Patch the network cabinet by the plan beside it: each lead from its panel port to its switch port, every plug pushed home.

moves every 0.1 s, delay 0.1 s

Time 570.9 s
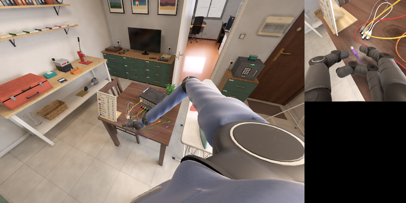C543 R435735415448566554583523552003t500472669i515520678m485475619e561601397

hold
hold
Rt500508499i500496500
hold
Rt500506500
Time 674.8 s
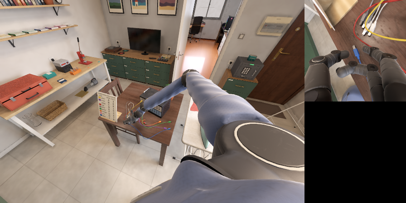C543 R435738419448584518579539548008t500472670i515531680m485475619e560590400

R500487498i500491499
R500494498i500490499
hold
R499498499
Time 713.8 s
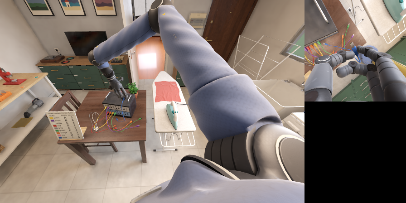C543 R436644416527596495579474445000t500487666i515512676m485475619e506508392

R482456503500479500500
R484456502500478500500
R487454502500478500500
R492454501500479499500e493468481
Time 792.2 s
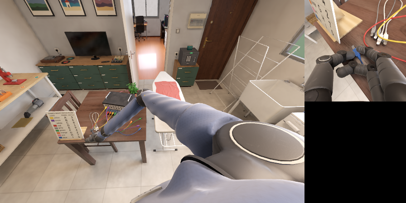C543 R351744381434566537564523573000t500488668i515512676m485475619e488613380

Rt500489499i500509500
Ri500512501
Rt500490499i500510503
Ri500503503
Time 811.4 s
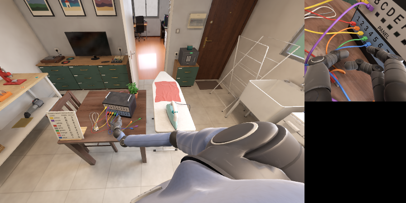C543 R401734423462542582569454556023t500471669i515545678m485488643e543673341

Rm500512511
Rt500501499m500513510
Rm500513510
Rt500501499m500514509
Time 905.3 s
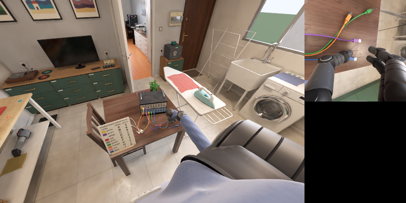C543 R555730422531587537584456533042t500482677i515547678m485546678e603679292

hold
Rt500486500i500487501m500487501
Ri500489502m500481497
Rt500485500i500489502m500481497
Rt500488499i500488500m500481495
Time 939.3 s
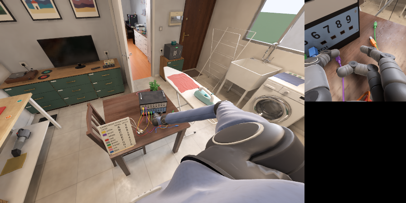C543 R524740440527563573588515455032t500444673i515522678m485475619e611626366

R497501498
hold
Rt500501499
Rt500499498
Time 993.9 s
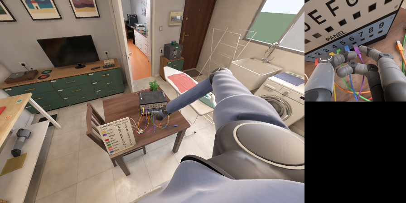C543 R508730444491571570593531482000t500493666i515519677m485475619e599584391

R499498501
hold
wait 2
R499498499
R499497500
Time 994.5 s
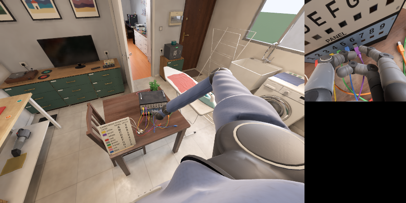C543 R508730445490571570593531482000t500493666i515519677m485475619e599584391

hold
R500497500
hold
R500498500
hold
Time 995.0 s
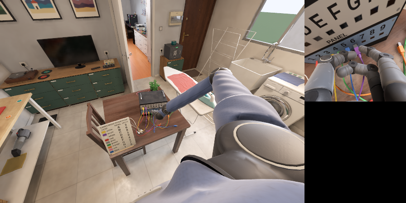C543 R508729445490571570593531482000t500493666i515519677m485475619e599584391

R500499500
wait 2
R499498499
hold
R499497500
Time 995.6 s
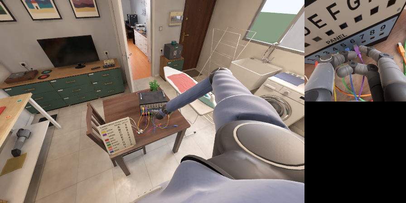C543 R508729445490571570593531482000t500493666i515519677m485475619e599584391

hold
R500498500
hold
R500498500500500500500
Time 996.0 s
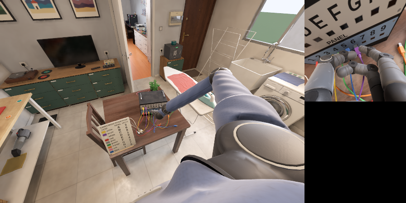C543 R508729446490571570593531481000t500494665i515518677m485475619e599584391

Rt500488506
hold
hold
hold
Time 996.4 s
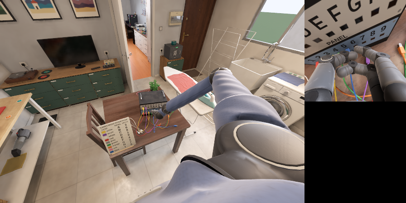C543 R508729446490571570593531481000t500490666i515502671m485475619e599584391

hold
hold
hold
R503493494
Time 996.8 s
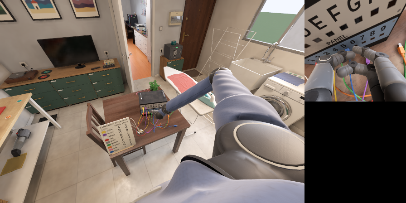C543 R508729446490571570593531481000t500489667i515501671m485475619e599584391

R506488489
R506490490
hold
R499498499
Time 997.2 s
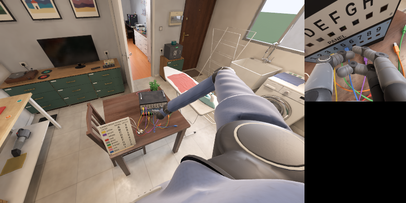C543 R510726443490571570593531481000t500488668i515501671m485475619e603582390

hold
hold
hold
Rt500490501i500518507
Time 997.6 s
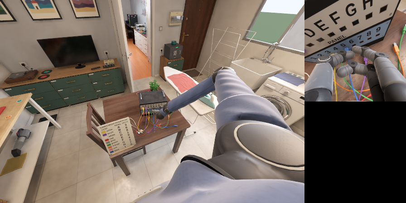C543 R510726443490571570593531481000t500488668i515501671m485475619e603582390

hold
Rt500492501
hold
Ri500502501
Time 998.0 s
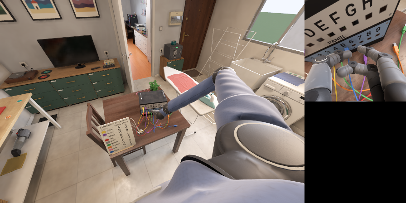C543 R510726443490571570593531481000t500478669i515517677m485475619e602582390

hold
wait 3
R509502494502500496500e503507497
R519506489504500492500e506513494
R524509487506499490500e503513495
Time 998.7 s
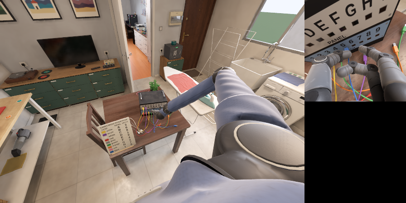C543 R513727442493570571594528482000t500478669i515519678m485475619e604584389

R523508488506499490500
R523508488506499489500e497509499
R522508488506499489500e497513498
R522509488506499490500e493509501
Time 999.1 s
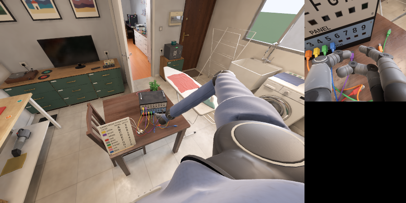C543 R523731438502564576598514485000t500478669i515519678m485475619e604588388

R520508489506500491500e486506505
R513503493504500494500e489504504
R505501495502500497500
R501499497
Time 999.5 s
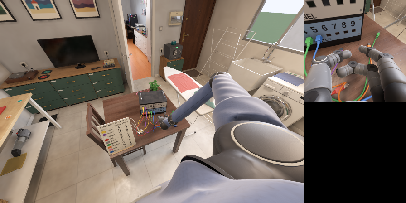C543 R530734434508559580599505487000t500478669i515519678m485475619e600589390

hold
hold
R500498499
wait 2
Rt500482503
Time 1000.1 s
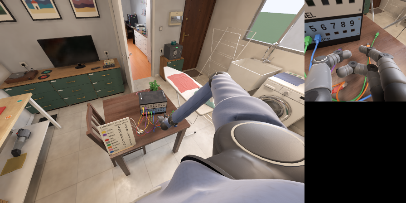C543 R530734434508559581599504487000t500478669i515519678m485475619e600589390

Rt500471507
Rt500472506
Rt500474502
hold
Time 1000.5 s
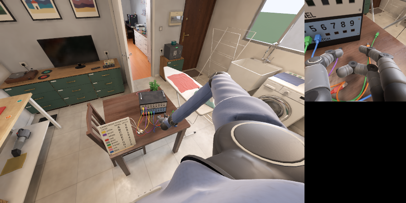C543 R530734434508559581599504487027t500447675i515519678m485475619e600589390

Rt500491499
hold
Rt500500499
Rt500501499
Rt500502499
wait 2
R497504500500497500500e495501502
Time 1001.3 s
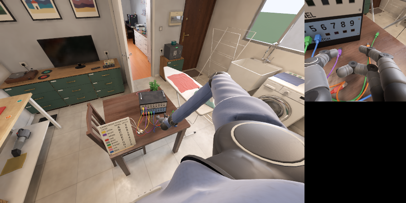C543 R530734434508559581599504487034t500440673i515519678m485475619e600589390

R495508502500494500500e490502504
R493510503500493500500e488504504
R493509503500493500500e490504503
R493507500500495500500e494505501
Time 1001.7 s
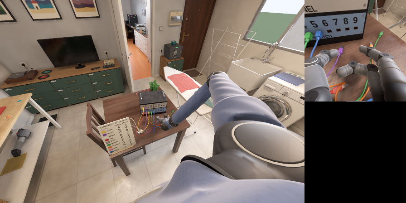C543 R528738435502559581600504494034t500440673i515519678m485475619e595590391

R494503499501497500500e498507499
R494501499501497500500e502507497
R494500500e504507496
R496500499e504506496
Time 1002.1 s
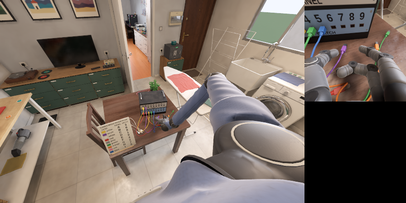C543 R525740436498559581600504500034t500440673i515519678m485475619e595593391

R497500498500499500500e505506496
hold
hold
hold
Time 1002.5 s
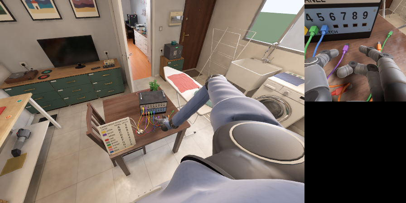C543 R524741436497559581600504500034t500440673i515519678m485475619e596594390

R500501499
R500504499
R500505499
R500505499
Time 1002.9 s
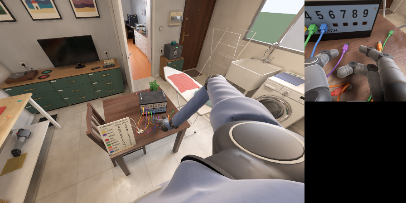C543 R524742436497559581600504501034t500440673i515519678m485475619e595595390

R504502498500501501500
R508499496500502501500
R511498495500502500500t500501499
R511498495500502499500t500501500
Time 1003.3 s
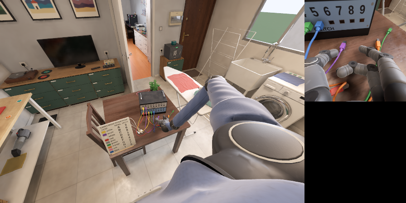C543 R527743435498559581600505498034t500440673i515519678m485475619e596596389

R511498495500504500500
R510498494501505500500
R511498492501506500500t500499500
R511499491500506500500
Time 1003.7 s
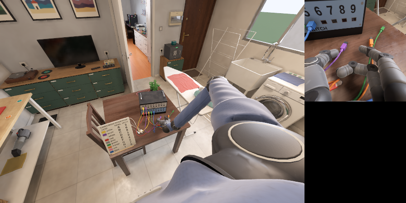C543 R532743433504558581600505492033t500441673i515519678m485475619e599596388

R511499492500506500500
R510498492500505500500
R511498492500506500500
R511498493500506499500
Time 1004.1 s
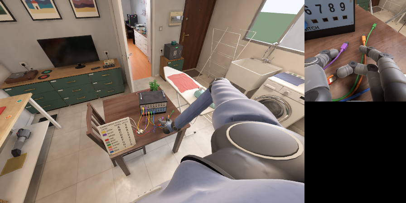C543 R537743430511559580599505483034t500440673i515519678m485475619e603598385

R511499493500506500500
R510498492500505500500
R504493494501505500500
R497487497501505500500
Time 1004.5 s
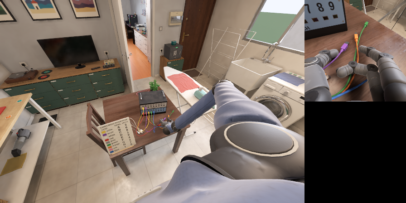C543 R541743428517559579597505476034t500440673i515519678m485475619e607600383

R493485498500505500500
R495487498500504499500
R497490499500503500500
R498494499
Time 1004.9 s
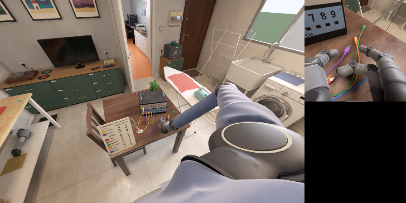C543 R538738428522559578595504470034t500440673i515519678m485475619e611603379

hold
R499498499
hold
hold
hold
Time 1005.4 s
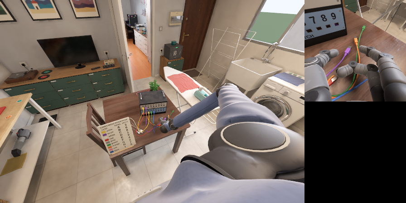C543 R538737427522559578595505470034t500440673i515519678m485475619e612603379

Rt500513500
Rt500524500
Rt500524500
Rt500522498
Rt500514497
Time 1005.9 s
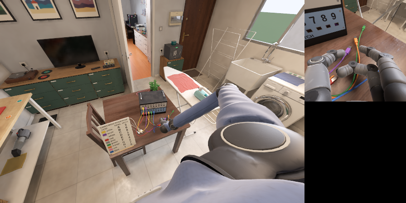C543 R538737427522559578595505470009t500466673i515519678m485475619e612603379

Rt500510497
Rt500507497
Rt500505497
Rt500503498
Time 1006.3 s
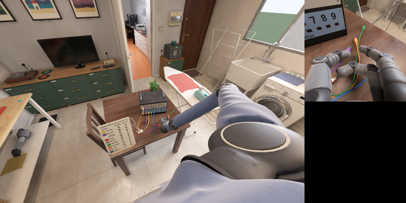C543 R538737427522559578595505470000t500477669i515519678m485475619e612603379

hold
hold
R497499499500504500500t500500501
R496498501501508501500
R497498501501510501500
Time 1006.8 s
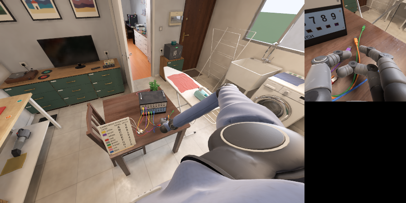C543 R538738428525559577594505466000t500478669i515519678m485475619e614608375

R496498502501510502500e506530479
R496499501500510502500e504532478
R496498502501511502500
R495498502501511501500
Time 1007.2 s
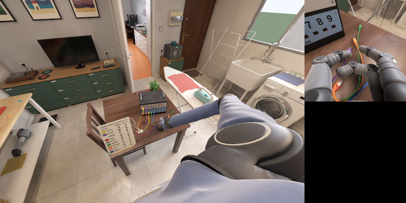C543 R536738429534559573588508453000t500478669i515519678m485475619e616621366

R495498503501513501500
R495498504501515502500
R494497504501516502500
R493497504502517502500
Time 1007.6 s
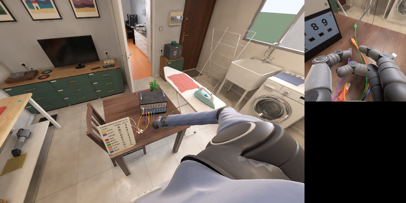C543 R535738431547561564576510436000t500478669i515519678m485475619e613640353

R492497505502518502500
R492498505502518502500
R492498505502518502500
R492497505502518502500
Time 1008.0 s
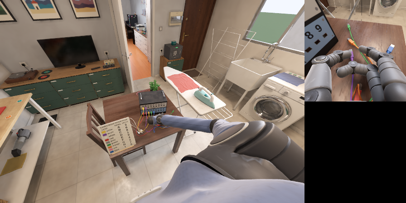C543 R533738433560562551556513418000t500478669i515519678m485475619e602654346

R492497504502518502500
R492498504502517502500
R494498503501512502500
hold
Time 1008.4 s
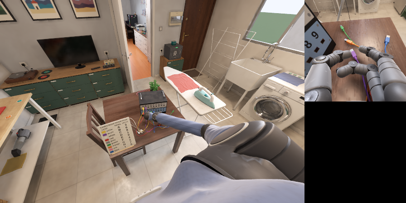C543 R530738434569564535533516407000t500478669i515519678m485475619e591661344

R499498499501501500500
hold
hold
hold
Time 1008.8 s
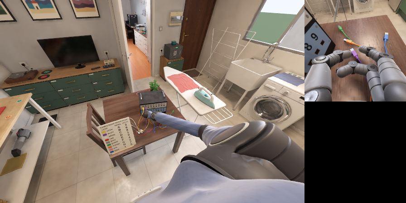C543 R530737435569564534531516406000t500478669i515519678m485475619e590661344

hold
R501503502500498500500
R502509504500496501500
R501512503500496501500
R500511500
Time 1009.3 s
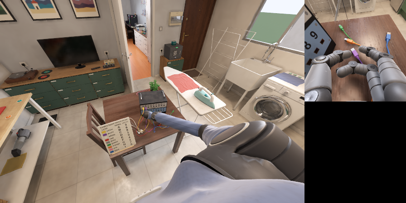C543 R531740436568564536534516407000t500478669i515519678m485475619e591661345

R501506500
R502501501
R502498502
R501498501
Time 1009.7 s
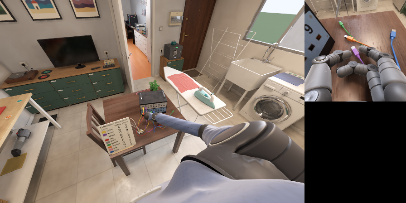C543 R531743437567564537535516408000t500478669i515519678m485475619e591661345

R501499500
hold
hold
hold
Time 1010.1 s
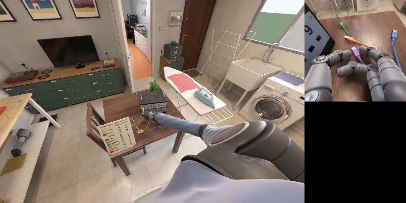C543 R532743437567564537535517408000t500478669i515519678m485475619e591661345

R500500499501501500500
R501502498
R500502498
R500500499
Rt500501497
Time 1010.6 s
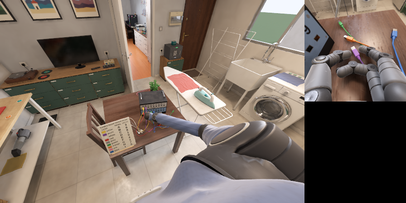C543 R532744437567564537534517408000t500478669i515519678m485475619e590661345

Rt500500497
Rt500498497
R500499499t500500499
R500500498t500500501
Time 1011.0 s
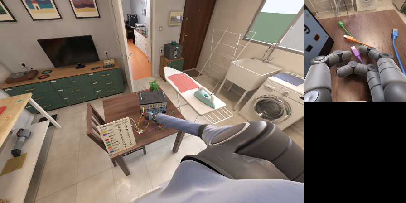C543 R532745437567564537534517408000t500478666i515519678m485475619e590661345

Rt500501502
hold
Rt500502501i500501501
Rt500503499
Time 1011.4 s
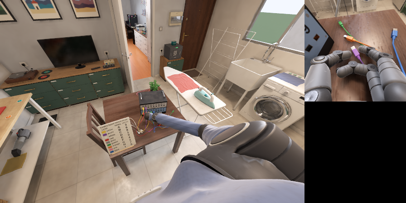C543 R532745437567564537534517408000t500479667i515519678m485475619e590661345

Rt500505497
R500499499
R500498499t500503496i500500499
Rt500498501i500501499
R500498498t500496503
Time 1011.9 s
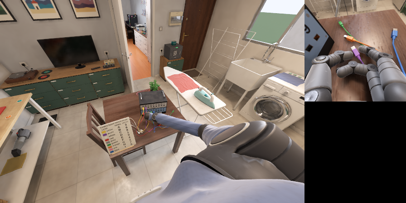C543 R532745437567564537534517408000t500483664i515518678m485475619e590661345

R499498498t500496504i500501500
R499499498t500497503i500500501
R499500499
R500500499t500499500
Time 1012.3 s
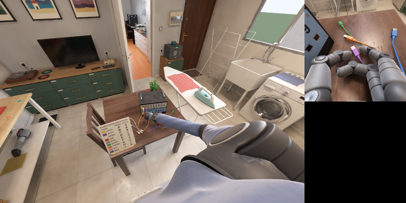C543 R531745437567564537534517408000t500480667i515519678m485475619e590661345

Rt500499498
Rt500499497
Rt500506497i500496500
Rt500509500i500482492
Rt500508502
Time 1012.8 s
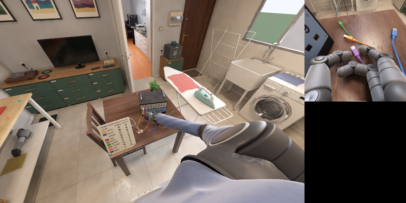C543 R532745437568564537534517408000t500484664i515514677m485475619e590661345

Rt500505503i500487494
Rt500509501i500489495
Rt500513499
Rt500516496
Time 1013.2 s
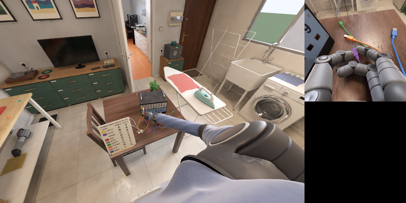C543 R531744437567564537534518408000t500486668i515512676m485475619e590661345

Rt500517492
Rt500513493
Rt500509495
Rt500505496
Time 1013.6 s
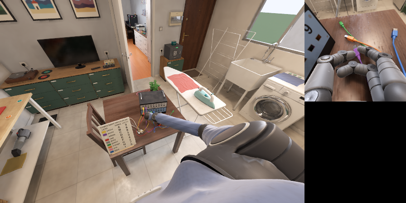C543 R531744438567564537534518408000t500489668i515515676m485475619e590661345

Rt500502497
Rt500500497
Rt500500497
R500500499500499500500t500501497
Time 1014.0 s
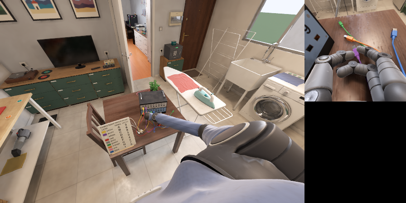C543 R532744437567564537534517408000t500486666i515512675m485475619e590661345

R499497500500497500500t500505496
R499492500500494500500t500510494
R500486500500490500500t500514493
R500485500501486501500t500518492
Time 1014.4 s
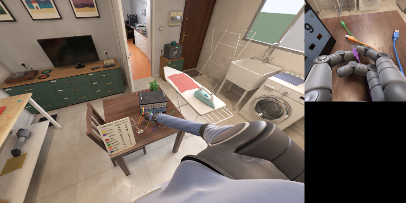C543 R531742437564564543542517411000t500485665i515511675m485475619e595658345

R499489499502482503500t500520491
R498492499502480505500t500519492
R498493499501479505500t500517492
R497493499501479505500
